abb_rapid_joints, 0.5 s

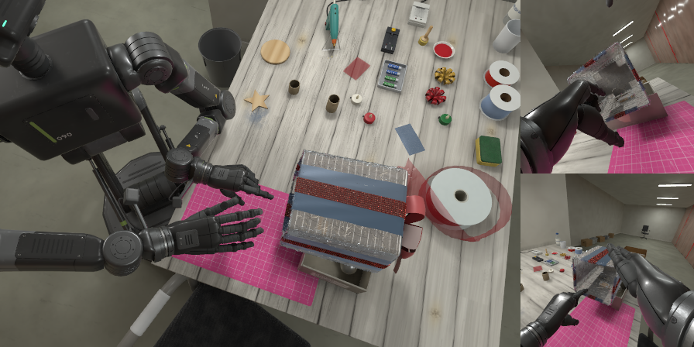R joints 119 3 -118 81 -157 -19 -53, 442 234 347, -31 59 -75, 52 76 39, 15, tips 56 104 75, 27 144 97, -1 124 122, -16 136 106, -40 121 87. L joints 2 27 -27 136 -58 -97 70, 393 328 173, 53 47 -70, -37 -61 -70, 67, tips 15 9 124, 15 -102 124, 6 -43 74, -10 -40 66, -22 -39 60. Torso joints 272. Camera 668 217 1107, -33 16 -93, 44 90 -1
T_ROB_R: MoveAbsJ [119.3,2.9,-118.5,81.0,-156.6,-19.0,-53.1], vmax, fine, tool0;
T_ROB_R: g_MoveTo 15.1;
T_ROB_R: Set_thumb [55.6,103.8,74.6];
T_ROB_R: Set_index [27.1,143.8,96.9];
T_ROB_R: Set_middle [-1.2,123.9,121.6];
T_ROB_R: Set_ring [-16.3,136.1,105.7];
T_ROB_R: Set_little [-39.6,120.7,87.4];
T_ROB_L: MoveAbsJ [1.7,27.1,-27.0,136.4,-57.7,-96.6,70.2], vmax, fine, tool0;
T_ROB_L: g_MoveTo 66.6;
T_ROB_L: Set_thumb [14.9,8.8,124.0];
T_ROB_L: Set_index [14.7,-102.2,124.5];
T_ROB_L: Set_middle [5.8,-43.3,74.0];
T_ROB_L: Set_ring [-10.0,-40.0,65.7];
T_ROB_L: Set_little [-21.7,-38.9,59.6];
Set_torso [272.2];

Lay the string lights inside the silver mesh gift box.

Stop;
